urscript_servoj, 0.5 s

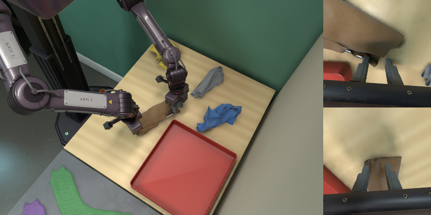R joints 57 29 -100 72 -50 -13 62, 446 -125 857, 0 14 -99, -91 40 6, 31. L joints 24 0 -25 46 -19 -55 36, 549 71 824, 17 -9 -98, 10 99 -8, 32. Torso joints 948. Base. Camera 799 -510 1957, -24 42 -88, 85 53 2
servoj([0.9893, 0.5104, -1.7507, 1.2646, -0.8659, -0.2327, 1.0864]) # right
rq_move(183) # right
servoj([0.4230, 0.0002, -0.4376, 0.8083, -0.3333, -0.9622, 0.6208]) # left
rq_move(181) # left
set_torso([0.948])
set_base([0.000, 0.000, 0.0000])

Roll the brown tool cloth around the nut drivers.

servoj([0.9541, 0.4599, -1.7607, 1.1668, -0.8260, -0.2114, 1.0464]) # right
servoj([0.4881, -0.0347, -0.4270, 0.6885, -0.3325, -0.9665, 0.6054]) # left
set_base([0.000, 0.000, 0.0001])
